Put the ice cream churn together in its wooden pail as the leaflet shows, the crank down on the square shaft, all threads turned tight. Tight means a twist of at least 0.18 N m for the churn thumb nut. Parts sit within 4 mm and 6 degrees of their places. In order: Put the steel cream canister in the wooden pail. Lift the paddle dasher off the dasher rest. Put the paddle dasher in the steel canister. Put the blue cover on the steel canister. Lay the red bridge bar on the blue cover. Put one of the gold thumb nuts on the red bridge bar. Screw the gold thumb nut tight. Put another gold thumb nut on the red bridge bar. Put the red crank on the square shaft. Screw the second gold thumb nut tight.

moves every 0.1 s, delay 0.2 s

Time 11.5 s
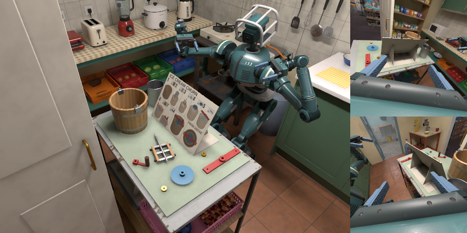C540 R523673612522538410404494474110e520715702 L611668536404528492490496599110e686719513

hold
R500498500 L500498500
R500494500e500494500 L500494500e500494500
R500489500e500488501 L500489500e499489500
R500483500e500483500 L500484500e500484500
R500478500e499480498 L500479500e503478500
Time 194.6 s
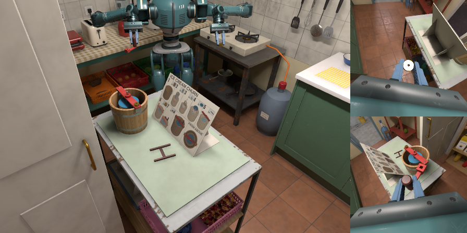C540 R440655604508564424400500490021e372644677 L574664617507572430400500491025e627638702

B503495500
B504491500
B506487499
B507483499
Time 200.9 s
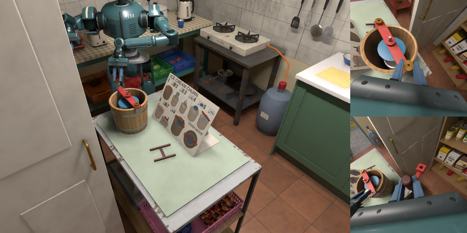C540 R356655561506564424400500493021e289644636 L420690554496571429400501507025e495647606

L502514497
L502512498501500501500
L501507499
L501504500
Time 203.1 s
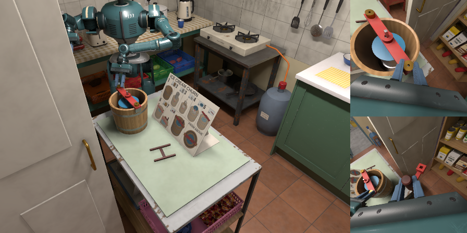C540 R356655561506564424400500493021e289644636 L421698552484572432403500523024e502652609

L499501501500514500500
L500501501500513500500
L500501501500512500500
L500501501500510500500
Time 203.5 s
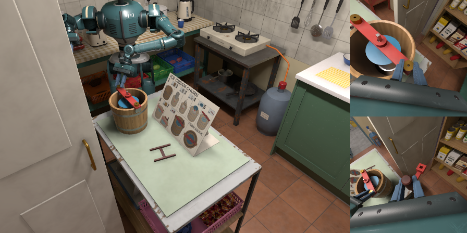C540 R356655561506564424400500493021e289644636 L421698553472572437409500541024e506650611

L500501501500506500500
hold
hold
L500501500500499500518
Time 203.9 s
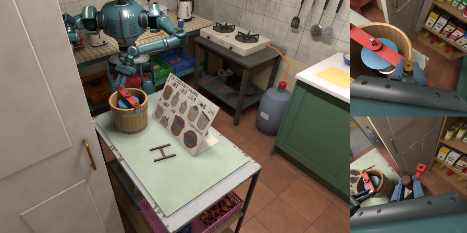C540 R356655561506564424400500493021e289644636 L421699553463572442416500554024e509649612

hold
hold
hold
L500500500501500499500
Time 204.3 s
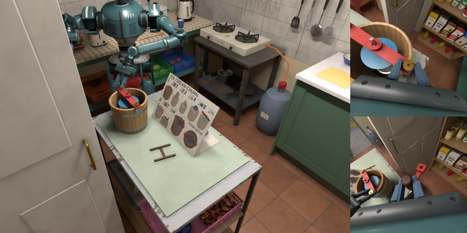C540 R356655561506564424400500493021e289644636 L421699553463572441415500553039e509650612

L500500500505500496500
L501500500509500494500
L500500500512500492500
L500500501514500490500e480483490
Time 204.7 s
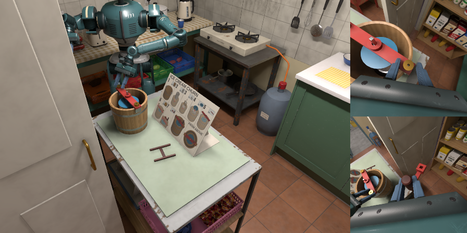C540 R356655561506564424400500493021e289644636 L421699553465575444415500553042e508648612

L500500501515500490500
L501500501515500490500
L501501502515500490500
L500501501515500490500
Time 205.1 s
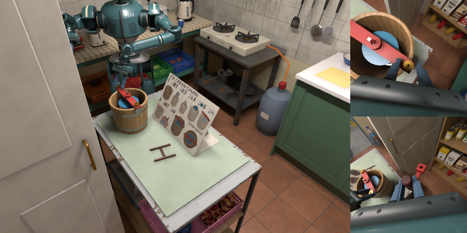C540 R355655561506564424400500493021e289643636 L421699553478590463415501553042e497641607

L500501501515500490500
L501501501515500490500
L501501501514500491500
L501501501511500492500
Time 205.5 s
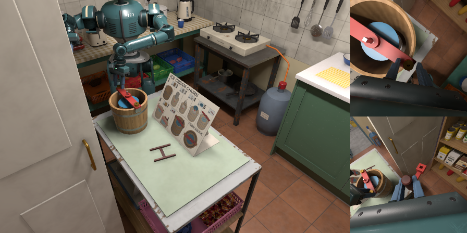C540 R356655561506564424400500493021e289643636 L421699553492599485415501553042e485640604

L500501501506500495500
hold
hold
L501500500
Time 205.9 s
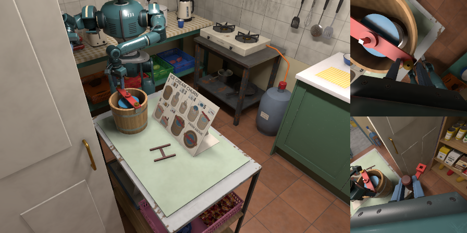C540 R355655561506564424400500493021e289643636 L421699554501600499415502553042e477640603

L501500500500497500493
L500500500500483500500
L500500500500467500500
L500500500500460500500
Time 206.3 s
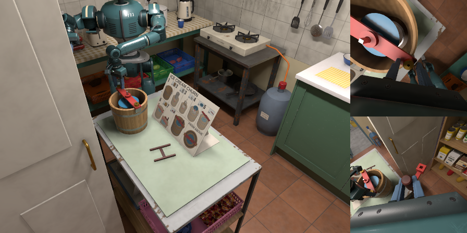C540 R356655561506564424400500493021e289643636 L422699554501600499414502551042e477640603

L500500500500458500500
L500500500500458500500
L500500500500459500500
L500500500500459500500
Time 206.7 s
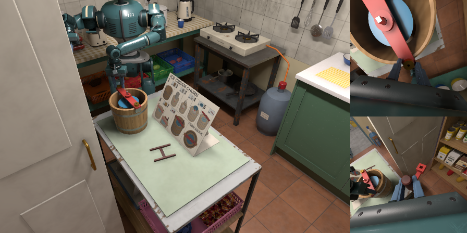C540 R356655561506564424400500493021e289643636 L422700554501600499400501498035e477640603

L501500500500459500500
L501499500500458500500
L500499500500458499500
L500500500500459499500
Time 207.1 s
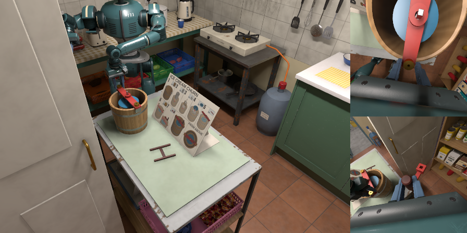C540 R356655561506564424400500493021e289643636 L422700554501600499425500433035e478639603

L500500500500459500500
L500500500500458500500
L500500500500458500500
L500500500500459500500
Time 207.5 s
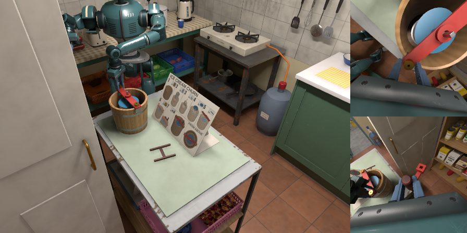C540 R355655561506564424400500493021e289643636 L422699554501600499479499402035e477638603

L500500500500462500500
L500500501500476500500
hold
L500500500500499500500
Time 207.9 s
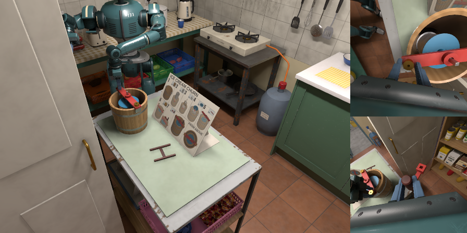C540 R356655561506564424400500493021e289643636 L422699554501600499532498405035e477638603

L500500500500500500465
hold
hold
hold
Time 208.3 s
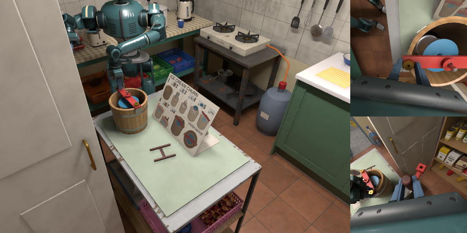C540 R356655561506564424400500493021e289643636 L422699554501600499539498408029e477638603

L500500500500504500500
L500500500500523500500
L500500500500544500500
L500500500500553500500
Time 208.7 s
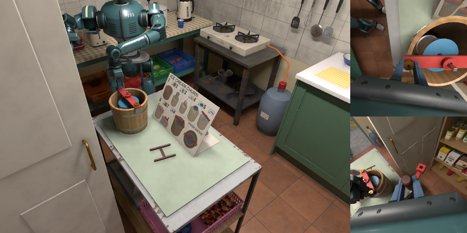C540 R356655561506564424400500493021e289643636 L422699554501600499537498407025e477638603

L500500501500554500500
L500500501500555500500
L500500501500555500500
L500500501500555500500
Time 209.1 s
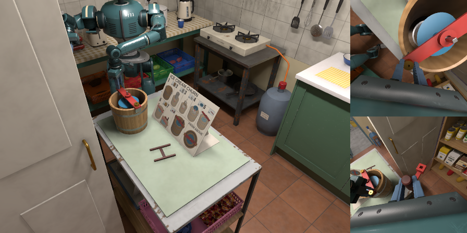C540 R356655561506564424400500493021e289643636 L422699554501600499466499406024e478639603

L500500501500555500500
L500500501500555500500
L500500501500555500500
L500500501500555500500
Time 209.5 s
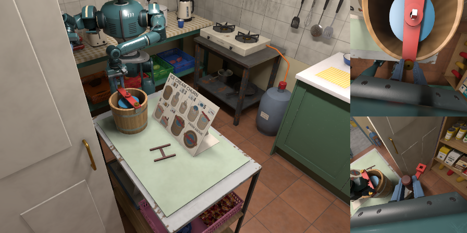C540 R355655561506564424400500493021e289643636 L422699554501600498404501472024e478640603

L501500501500554500500
L501500501500554500500
L501500501500555500500
L501500501500555500500
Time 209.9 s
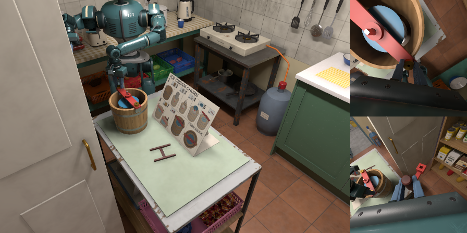C540 R355655561506564424400500493021e289643636 L422700554501600498410502543024e478640603

L501500501500555500500
L501500501500555500500
L501500500500555500500
L501500500500555500500
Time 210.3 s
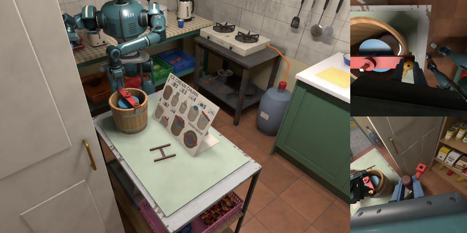C540 R355655561506564424400500493021e289643636 L421700554501600499471502596024e478641603

L501500500500554500500
L501500500500554500500
L501500500500555500500
L501500500500555500500
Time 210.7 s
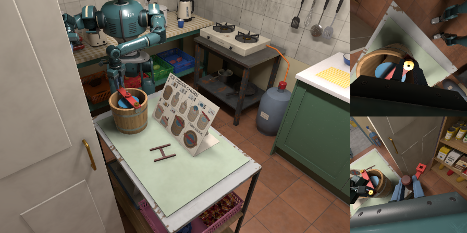C540 R355655561506564424400500493021e289643636 L421700554501600499551500586024e478642603

L501500500500555500500
L501500500500555500500
L501500499500555500500
L501500499500555500500
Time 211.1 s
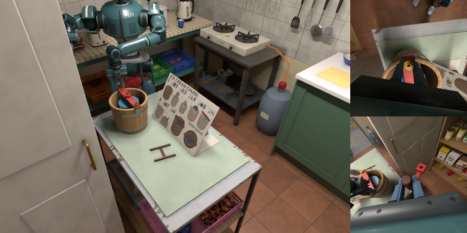C540 R355655561506564424400500493021e289643636 L422700554501600499598499520024e478642603

L500500499500550500500
L500500500500531500500
L500500500500511500500
hold
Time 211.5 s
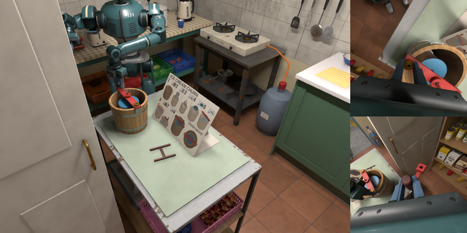C540 R356655561506564424400500493021e289643636 L422700554501600499579498438024e478642603

hold
L500500500500500500511
hold
hold
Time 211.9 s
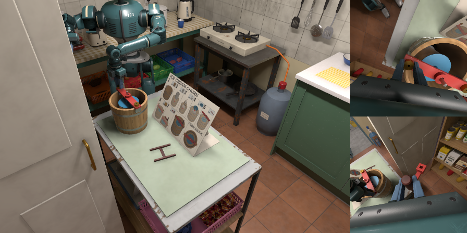C540 R356655561506564424400500493021e289643636 L422700554501600499576498435024e478642603

hold
L500500500500496500500
L500500500500477500500
L500500500500457500500
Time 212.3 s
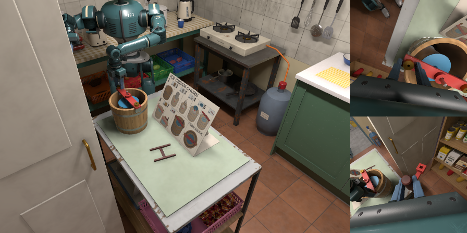C540 R356655561506564424400500493021e289643636 L422700554501600499576498436035e478642603

L500500500500447500500
L500500500500445500500
L500500500500445500500
L500499500500445500500
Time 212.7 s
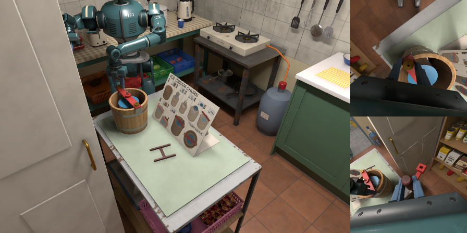C540 R356655561506564424400500493021e289643636 L422700554501600499600499494035e478642603

L500499500500446500500e499496500
L500500500500446500500
L500500500500445500500
L500500500500445500500
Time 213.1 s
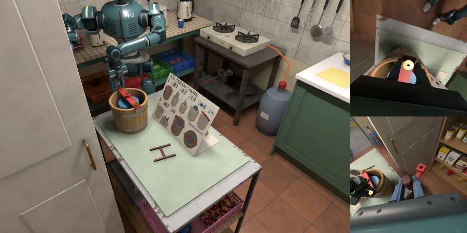C540 R356655561506564424400500493021e289644636 L422700554501600499564500577035e478641603

L500500500500446500500
L500500500500446500500
L500500500500445500500
L500500500500445500500
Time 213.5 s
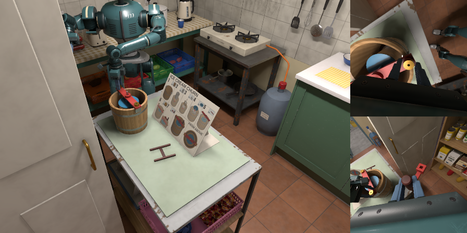C540 R356655561506564424400500493021e289644636 L422700554501600499497501600035e478641603

L500500500500445499500
L500500501500445499500
L500500501500446500500
L500500500500446500500
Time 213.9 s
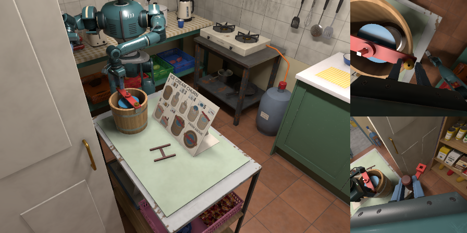C540 R356655561506564424400500493021e289644636 L422700554501600499417502556035e477640603

L500500500500445500500
L500500500500445500500
L500500500500445500500
L500499500500445499500
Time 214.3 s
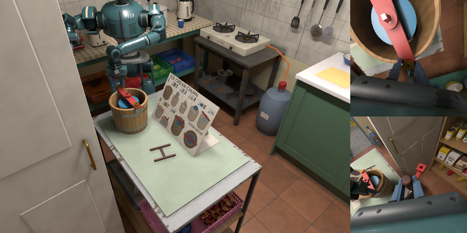C540 R356655561506564424400500493021e289644636 L422700554501600499403501477035e478640603

L500499500500446499500
L500500500500446500500
L500501500500445500500
L500500500500445500500
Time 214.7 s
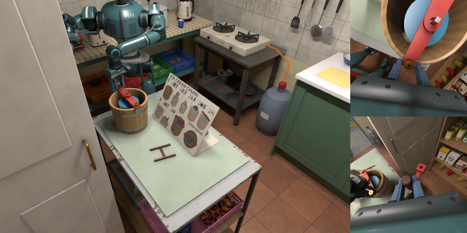C540 R355655561506564424400500493021e289644636 L422699554501600499442500418035e477639603

L500500500500445500500
L500500501500449500500
L500500501500469500500
L500500500500489500500
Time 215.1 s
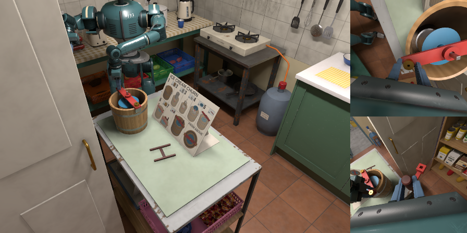C540 R356655561506564424400500493021e289644636 L422700554501600499530498405035e477638603

hold
L500500500500501500465
hold
hold
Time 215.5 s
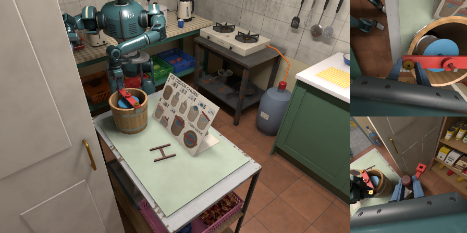C540 R356655561506564424400500493021e289644636 L422700554501600499539498408031e477638603

hold
L500500500500504500500
L500500500500523500500
L500500500500543500500
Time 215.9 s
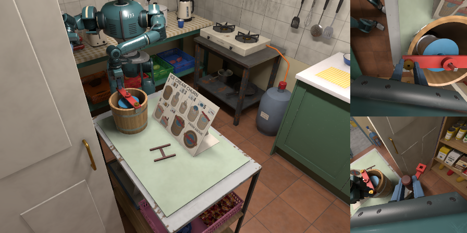C540 R356655561506564424400500493021e289644636 L422700554501600499538498408026e477638603

L500500500500552500500
L500500500500555500500
L500500501500555500500
L500500501500555500500
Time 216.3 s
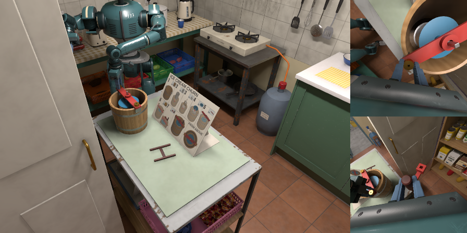C540 R356655561506564424400500493021e289644636 L422700554501600499465499406026e477639603

L500500501500555500500e500499500
L500500501500555500500
L500500501500555500500
L500500501500555500500
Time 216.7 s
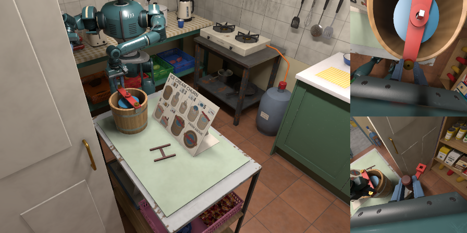C540 R355655561506564424400500493021e289644636 L422700554501600499407501463026e477639603

L500500501500555500500
L500500501500555500500
L501500501500554500500
L501500501500554500500
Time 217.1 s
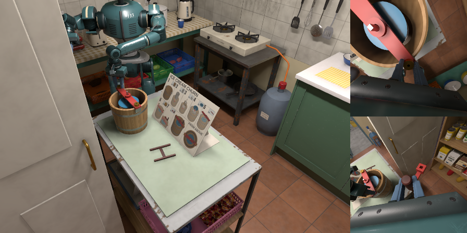C540 R355655561506564424400500493021e289644636 L422700554501600499406502534026e477640603

L501500501500555500500
L501500501500555500500
L501500500500555500500
L501500500500555500500
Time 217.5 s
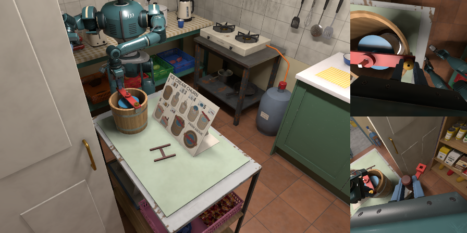C540 R355655561506564424400500493021e289644636 L422700554501600498472502596026e478641603

L501500500500554500500
L501500500500554500500
L501500500500555500500
L501499500500555500500
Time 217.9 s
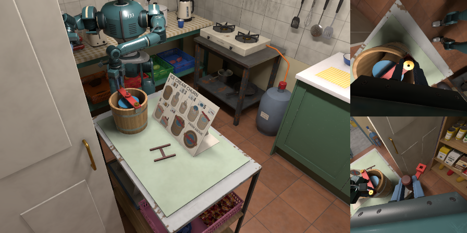C540 R355655561506564424400500493021e289644636 L422700554501600499551501586026e478642603

L501499500500555500500
L501499500500555500500
L501499500500555500500
L501499500500555500500
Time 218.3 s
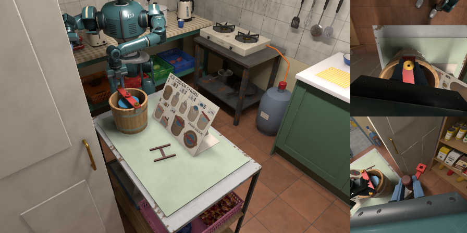C540 R355655561506564424400500493021e289644636 L422700554501600499598499519026e478642603

L500499500500554500500
L500499500500551500500
L500499500500532500500
L500499500500511500500
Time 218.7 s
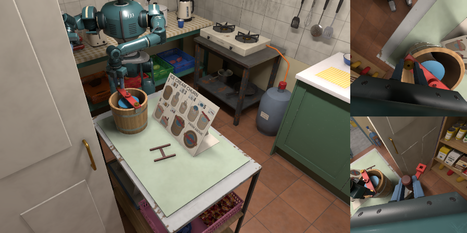C540 R355655561506564424400500493021e289644636 L422700554501600499587498450026e478643603

hold
hold
L500499500500500500510
hold
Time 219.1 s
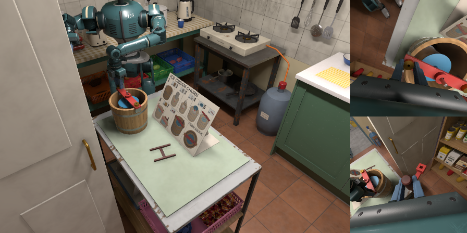C540 R356655561506564424400500493021e289644636 L422700554501600499576498435026e478643603

hold
hold
L500501500500488500500
L500501500500465500500
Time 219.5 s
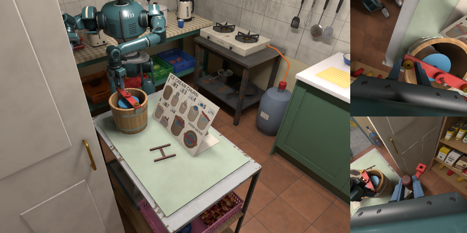C540 R356655561506564424400500493021e289644636 L422700554501600499576498435036e478642603

L500500500500450500500
L500500500500446500500
L500500500500445500500e501495501
L500500501500445500500
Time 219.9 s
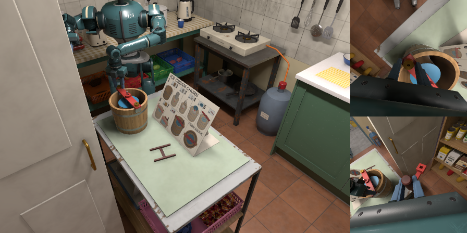C540 R356655561506564424400500493021e289644636 L422700554501600499599499484036e478643603

L500499500500445500500
L500500500500446500500
L500500500500446500500
L500500500500445500500
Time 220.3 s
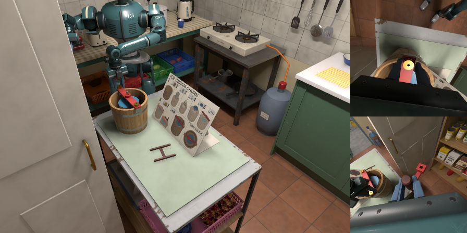C540 R356655561506564424400500493021e289644636 L422700554501600499578500562036e478641603

L500500500500445500500
L500500500500446500500
L500500500500446500500
L500500500500445500500
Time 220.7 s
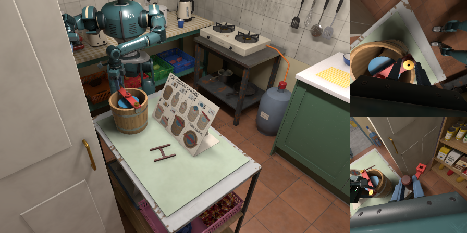C540 R356655561506564424400500493021e289644636 L422700554501600499507501600036e478641603

L500500500500445500500
L500500500500445500500
L500500500500445499500
L500500500500446499500
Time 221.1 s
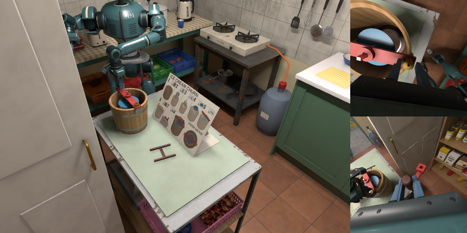C540 R356655561506564424400500493021e289644636 L422700554501600499431501572036e478640603

L500500500500446500500
L501500500500445500500
L501500500500445500500
L500500500500445500500
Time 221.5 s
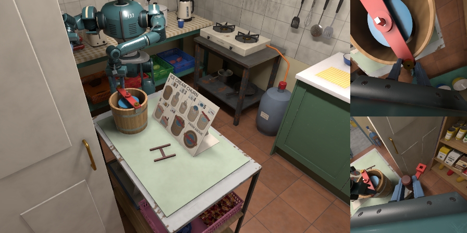C540 R356655561506564424400500493021e289644636 L422700554501600499401501487036e477640603

L500500501500445500500
L500500501500445499500
L500500500500446499500
L499500500500446500500
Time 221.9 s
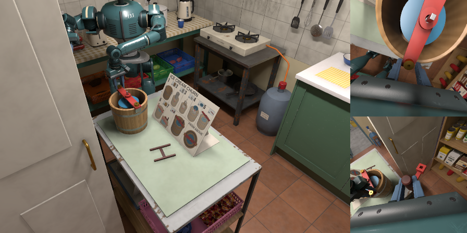C540 R356655561506564424400500493021e289644636 L422700554501600499443500418036e477639603

L500500500500445500500
L501500500500445500500
L500500500500458500500
L500500500500480500500
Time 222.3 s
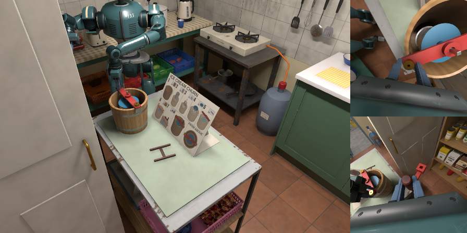C540 R356655561506564424400500493021e289644636 L422700554501600499522499403036e477638603

hold
hold
L500499500500500500464
hold
